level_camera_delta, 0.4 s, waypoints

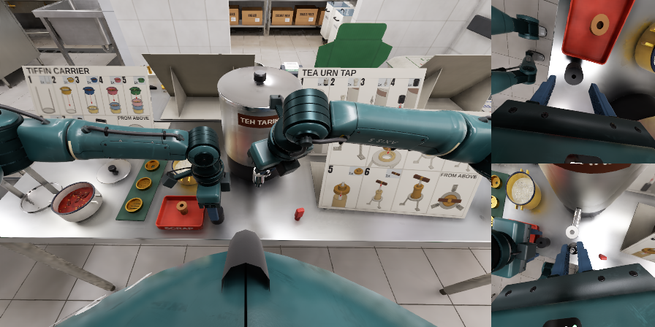R 49 363 314, -16 92 35, 91 0 42, 16. L -81 480 287, 0 100 0, -3 0 100, 64. Base. Head 0 48. Camera 561, 0 74 67, 100 0 0

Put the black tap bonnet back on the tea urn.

R490503523500500500494 L498526500500500500492 B500500500 E500499
